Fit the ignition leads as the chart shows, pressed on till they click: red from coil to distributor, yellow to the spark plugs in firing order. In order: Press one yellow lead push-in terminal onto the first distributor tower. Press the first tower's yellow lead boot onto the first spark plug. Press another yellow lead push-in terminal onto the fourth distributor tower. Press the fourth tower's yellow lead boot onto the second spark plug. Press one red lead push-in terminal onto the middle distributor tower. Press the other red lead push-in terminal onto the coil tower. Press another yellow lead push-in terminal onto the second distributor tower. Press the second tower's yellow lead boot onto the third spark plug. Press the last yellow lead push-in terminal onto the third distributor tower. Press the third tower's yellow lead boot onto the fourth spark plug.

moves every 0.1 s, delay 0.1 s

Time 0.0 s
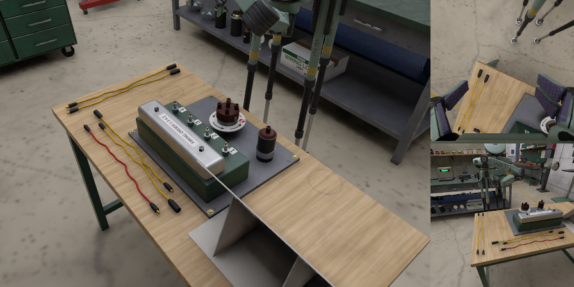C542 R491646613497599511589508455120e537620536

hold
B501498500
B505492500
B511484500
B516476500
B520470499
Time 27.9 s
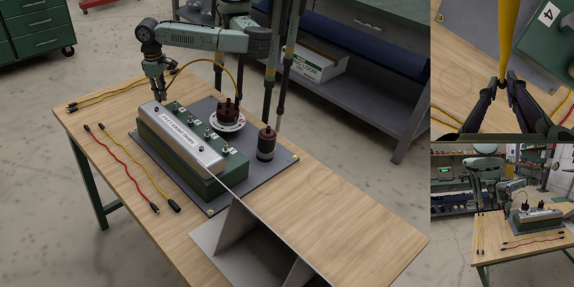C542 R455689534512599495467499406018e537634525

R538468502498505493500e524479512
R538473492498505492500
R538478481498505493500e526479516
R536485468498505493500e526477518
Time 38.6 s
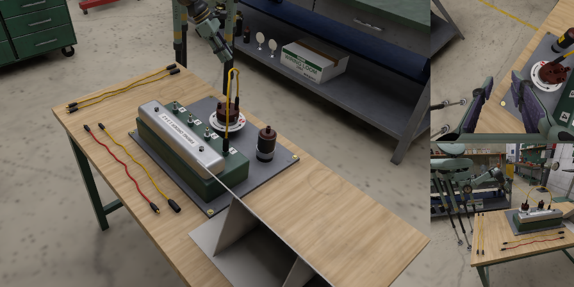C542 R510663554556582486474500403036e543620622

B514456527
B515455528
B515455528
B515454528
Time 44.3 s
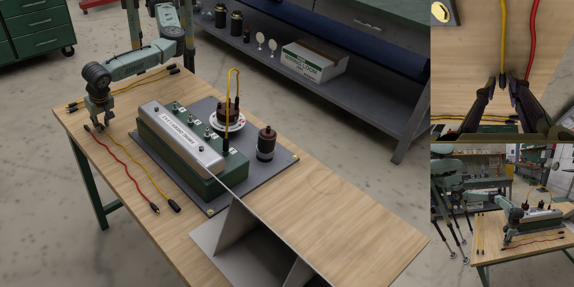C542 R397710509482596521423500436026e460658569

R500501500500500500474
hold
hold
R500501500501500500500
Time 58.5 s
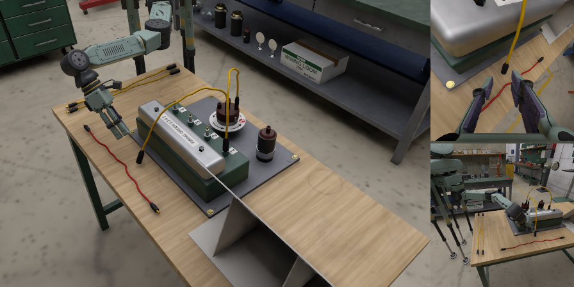C542 R426688475551580468500463407036e448651567

R521522486506511499500
R523525484506512499500
R521526486504510499500
R518524487502506499500
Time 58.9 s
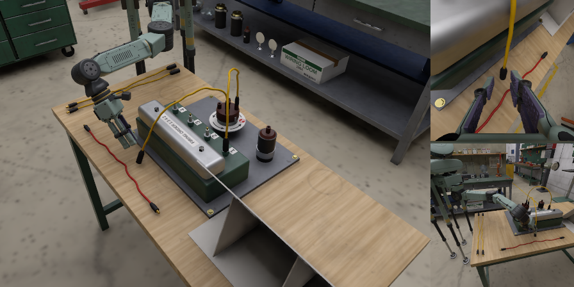C542 R434698469547582467485471406032e451654568

R512520491501503500500
R508514494
R505507497
hold
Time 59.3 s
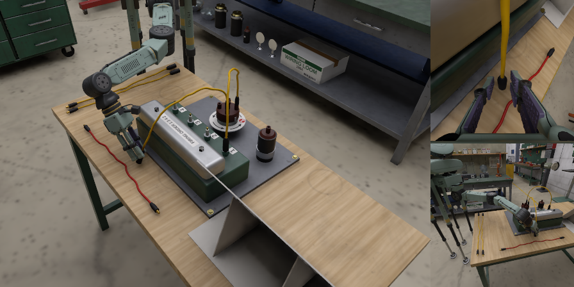C542 R439705466546582467481472406032e451657567

R500500500
R499500500500500500468
hold
hold
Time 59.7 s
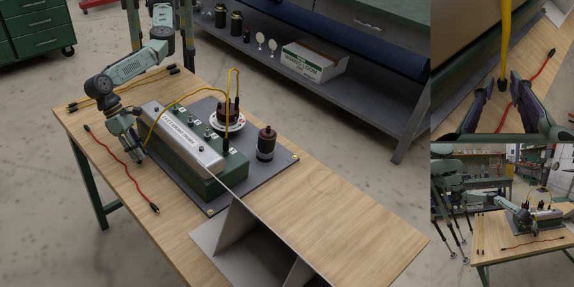C542 R439705466546582466481472406028e451657567

hold
hold
hold
hold
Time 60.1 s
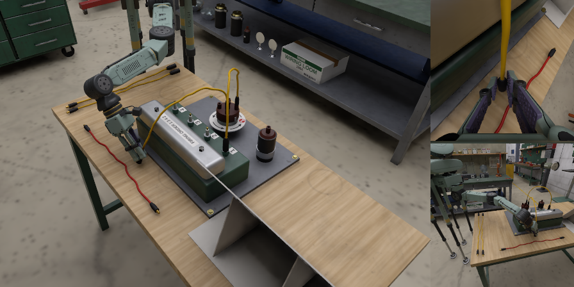C542 R439705466546582466481472406018e451657567

hold
R500492500
R501483500
R502471500500502499500
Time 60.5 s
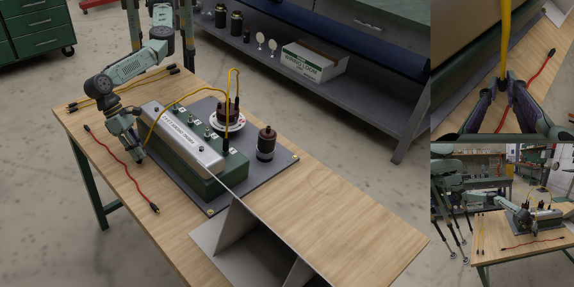C542 R439703466546582466481472406018e451656567

R503464500501504498500
R504456500502506496500
R505451501503507494500e497471502
R507448501503509493500
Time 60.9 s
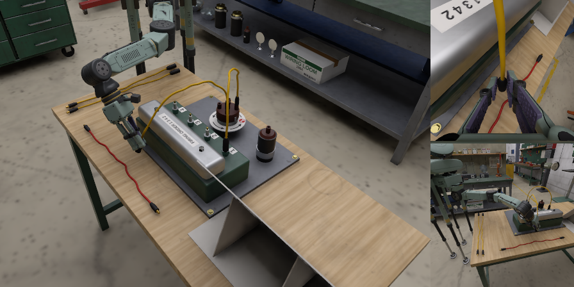C542 R441688466547581465474475407018e451647568

R510449501504510493500
R518456502504510493500
R525463502503510493500
R536473504502510492500
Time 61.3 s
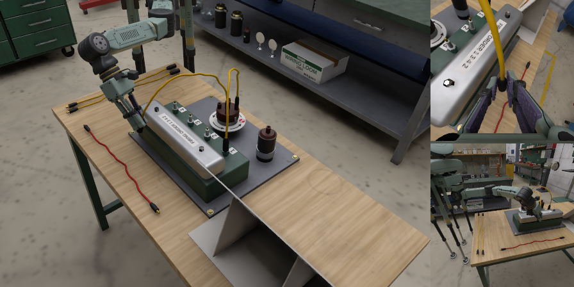C542 R446668466550578462459483410018e454638570

R544481505502511492500
R549488505502511493500e545491516
R552489505502511493500
R554489505501511492500
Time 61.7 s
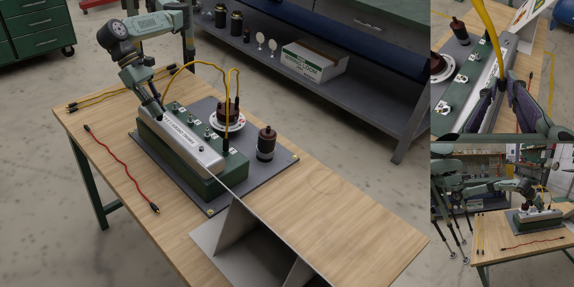C542 R464661468552574456444490418018e472634576

R552490505501511492500
R547494504500510493500
R542499503500508494500
R533509501500506496500
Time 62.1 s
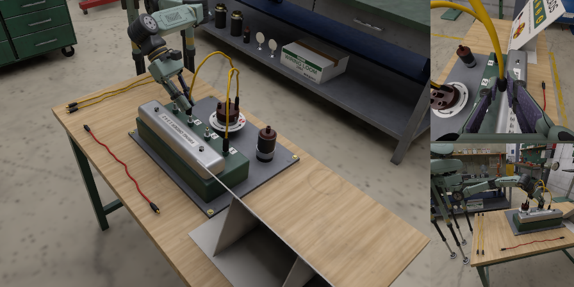C542 R485657470552568449432497427018e487634584

R523517499500505497500
R513522498e511507506
R506522498e505508501
R502518498e502507499
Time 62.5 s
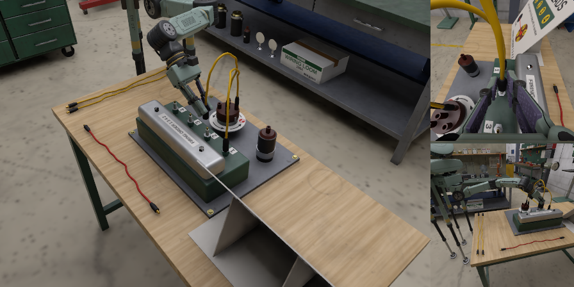C542 R493664470552566446428500431018e492638587

R501513499
R501506500
hold
hold
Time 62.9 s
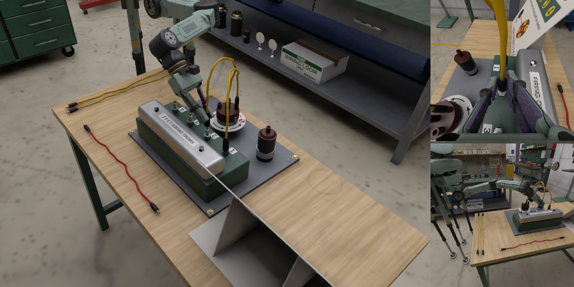C542 R494669470552567446428500431018e493639587

hold
R500502500
R500505500500500499500
R500510500
R500512500
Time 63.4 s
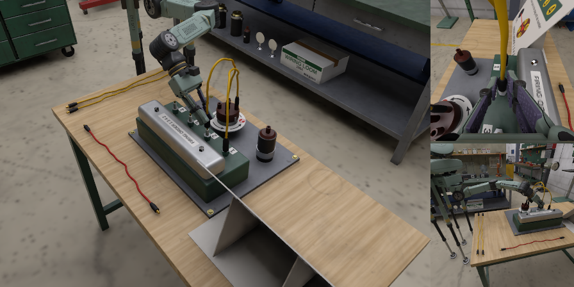C542 R494671470552566446428501431018e493640587

R501514500500501500500
R501515500
R501518500501500501500
R501520500
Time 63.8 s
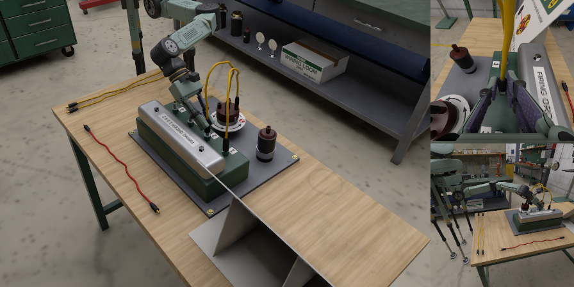C542 R494676469552566445427500431018e494644587

R500520500502500501500
R501522500503500502500
hold
hold
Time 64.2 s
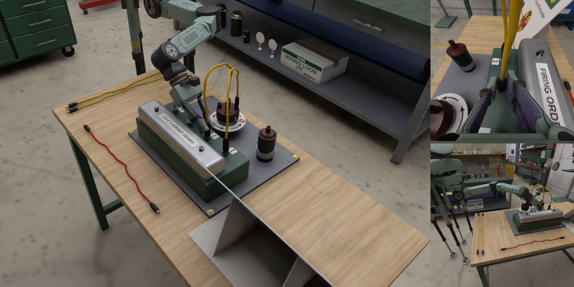C542 R494678469552566445427500431018e494645587

R500511500502500501500
R500507500501500500500
R500506500
hold
hold
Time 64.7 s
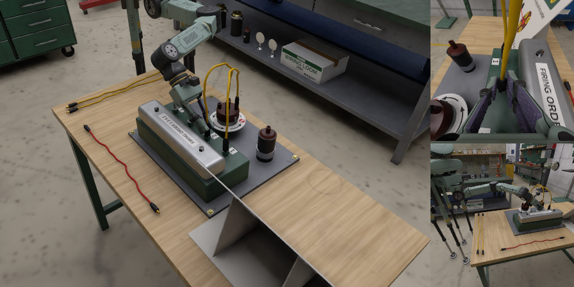C542 R494678469552565445427501431018e494645587

R500504500501500500510
R500502500501500500509
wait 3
R500500500
hold
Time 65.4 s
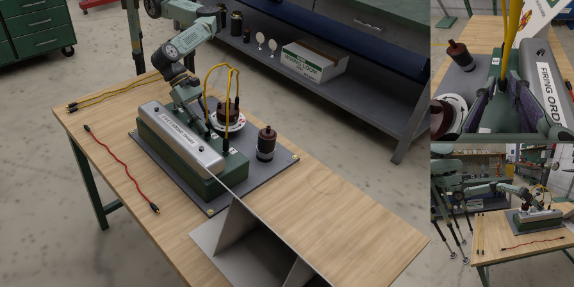C542 R494679469552566446427501431027e494645587

hold
hold
R496495504
R492488509500500500509
R487480516501500501500e504485506
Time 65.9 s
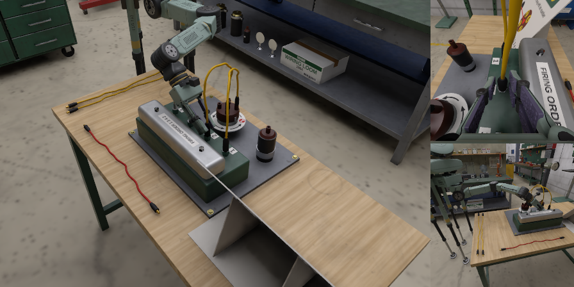C542 R493677470552566446427501431027e495644588

R482475522502500502500
R479472530504500504500
R476471537507500506500
R476473542509500508500
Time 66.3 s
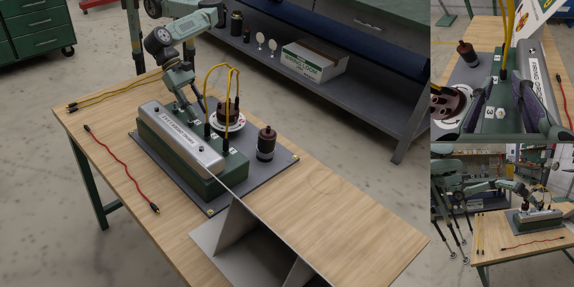C542 R485667481549570448427500432036e498636592

R475475543511501510500e506482512
R473480541512501510500e502484508
R469485537512500510500e497488502
R464496527512500510500e492496495
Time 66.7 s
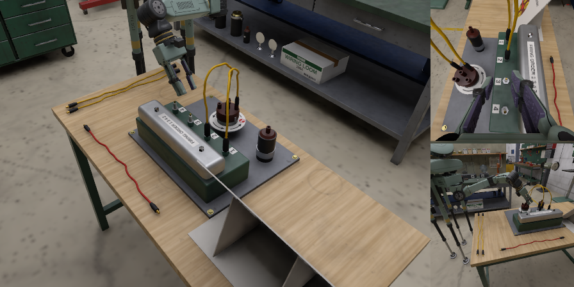C542 R474658498539582458426501433036e499631596

R458504518512501511500
R451512510512501511500
R448518505512500510500e475501479
R446522502512501510500e472497479
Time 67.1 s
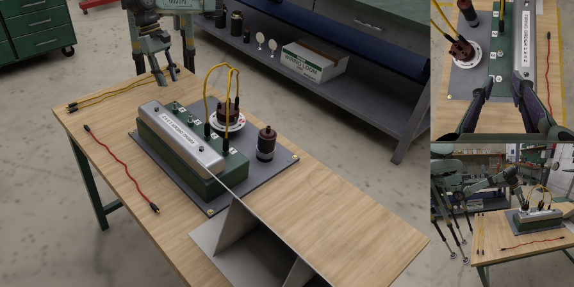C542 R454661505524593473425500434036e492631589

R446522501511501510500e471503478
R445521501511501510500e470512477
R445522501511501510500e468514477
R446522501511501510500e468505482
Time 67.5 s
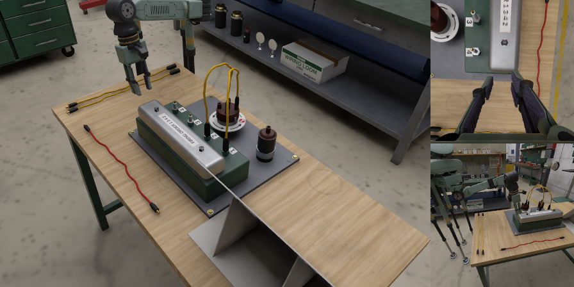C542 R434669505512598487424501435036e479634580

R447521501511501510500e467505484
R448519501511501510500e465511483
R447521501511501510500e463517483
R446522501511501510500e460517484
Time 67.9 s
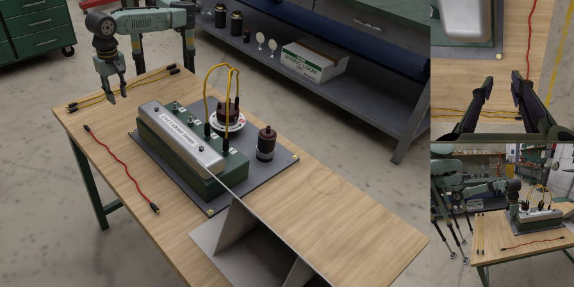C542 R412677505498600503423501436036e464638572

R447521501510501510500
R451523501510501509500
R459525501508501507500
R470527501506500505500
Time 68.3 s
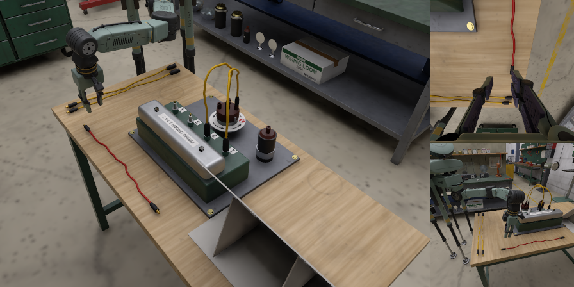C542 R391687506486597518422501437036e448646568

R480528501503500504500
R491526500
R497521499500500501500e501508499
R500511499
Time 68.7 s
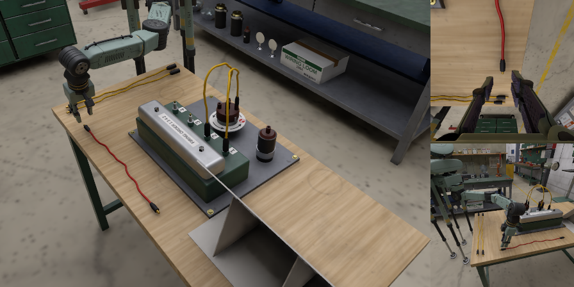C542 R384698506482596523422500437036e444652567

hold
hold
R500500500
R500502500500500500490
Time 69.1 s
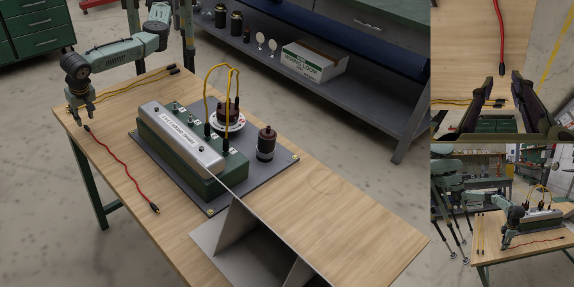C542 R384700506482596523422500437036e445652567

R500508501
R500516501
R500522501499500499500
R500523500
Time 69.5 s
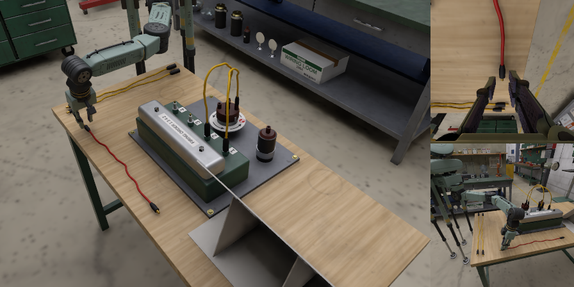C542 R384705506482596522422500437026e446655567

R499518500
R499512500
R499505500
hold
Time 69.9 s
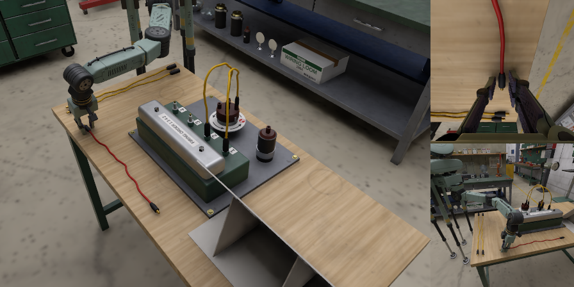C542 R384710506482596522422500437026e446658567

hold
R500502500500500500474
hold
hold
hold
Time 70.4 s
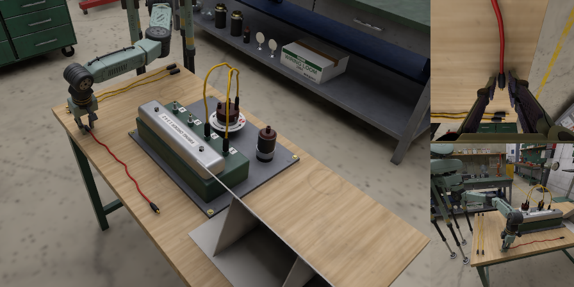C542 R384710506482596521422499437019e446658567

hold
hold
hold
hold
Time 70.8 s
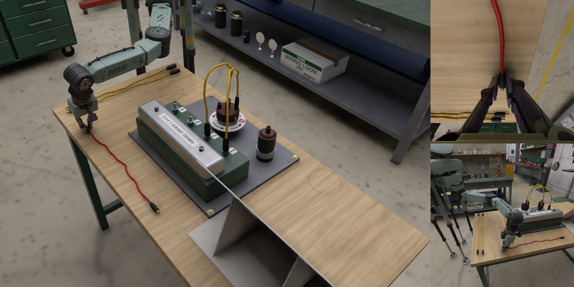C542 R384710506482596521422499437014e446658567

R501494502
R501486504500500499500
R503477511498500498500e514486501
R505474519497500497500e526484505
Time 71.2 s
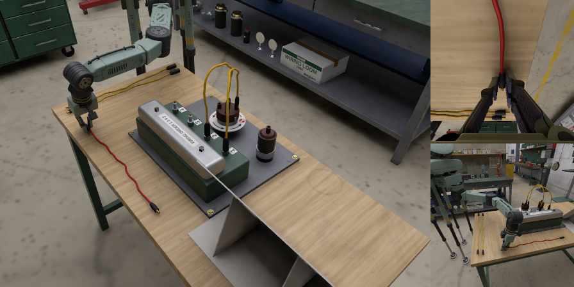C542 R384707507483596521422500437014e449656567

R509474531495500496500e536484506
R510477541493500494500e540487509
R512479548492500493500e541483512
R513481551492500492500
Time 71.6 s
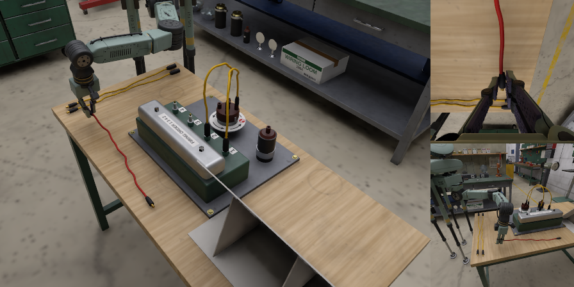C542 R387697521490599511422499437014e465649571

R514482552492500492500
R514481552491500492500e527479514
R514481552491500492500e521474514
R513481552492500492500e516474513
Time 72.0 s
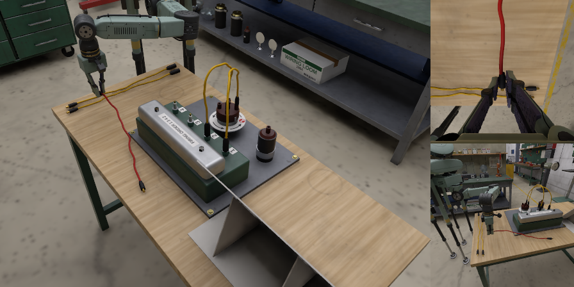C542 R393689542501600497422499437014e477640577

R513482552492500492500e511475512
R513481551492500492500e508474512
R514481551491500491500e503472511
R516482547491500491500e502471512
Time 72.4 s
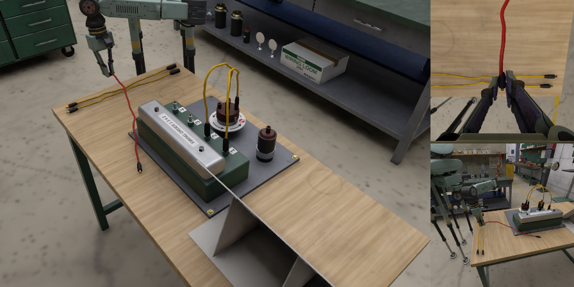C542 R398682564511598484422499437014e481629582

R520484536491500492500
R526485522491499492500
R534487502491499492500
R541489486491500491500
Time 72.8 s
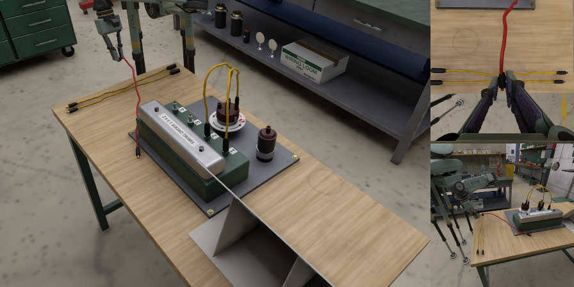C542 R408675576522593470422499437014e485621589

R546491475491500491500e530497524
R548492470490500492500e530498528
R548492468489499492500
R549492467489500491500
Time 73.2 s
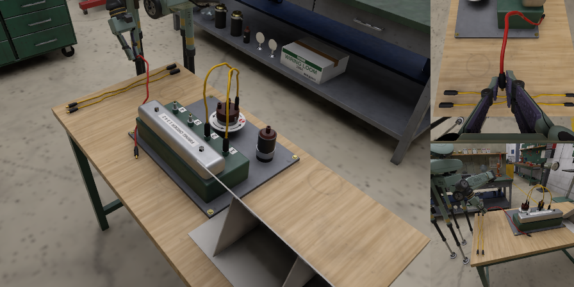C542 R426672566532585459422499437014e498621599

R549492467489500491500
R549492467489500492500
R548492468489500492500e522501531
R547492468490500492500e519499530
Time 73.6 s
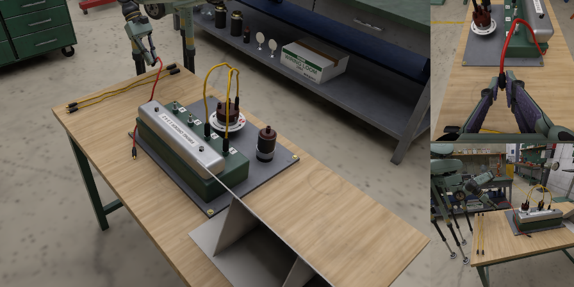C542 R446669553542574448422499437014e509623611

R548492467490500491500
R548492467489500492500
R549492467489500492500
R548491468489500492500
